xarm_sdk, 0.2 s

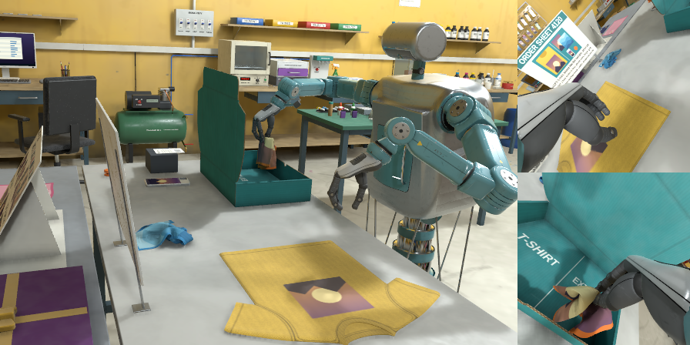R 427 -439 156, 0 0 -100, 100 -1 0, 0, tips 14 36 125, 22 50 126, 4 52 126. L 499 324 154, 0 -1 -100, -96 27 0, 26, tips 15 -26 124, 21 -68 126, 4 -67 125. Base. Camera 1169 1385 568, -36 -89 -27, -93 36 5
right.set_servo_cartesian([427.4, -438.8, 156.4, -179.7, 0.1, 89.2])
right.set_gripper_position(2)
right.move_thumb(14.1, 35.7, 125.2)
right.move_index(21.7, 50.0, 125.6)
right.move_middle(4.2, 51.8, 125.8)
left.set_servo_cartesian([499.4, 323.9, 153.7, -179.8, -0.3, -105.8])
left.set_gripper_position(232)
left.move_thumb(15.0, -26.3, 124.5)
left.move_index(20.6, -67.6, 125.5)
left.move_middle(4.1, -67.3, 125.3)
base.move(0.0, 0.0, 0.0)

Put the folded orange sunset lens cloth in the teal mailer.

right.set_servo_cartesian([433.7, -438.4, 145.4, -178.4, -0.3, 89.2])
right.set_gripper_position(0)
right.move_thumb(16.0, 50.7, 120.3)
right.move_index(20.5, 41.9, 122.8)
right.move_middle(4.8, 47.2, 123.7)
left.set_servo_cartesian([499.6, 323.9, 153.6, -179.8, -0.3, -105.8])
left.set_gripper_position(233)
left.move_thumb(15.2, -25.9, 124.4)
left.move_index(21.0, -68.1, 125.2)
left.move_middle(4.1, -67.4, 125.3)
base.move(0.0, -0.1, 0.0)
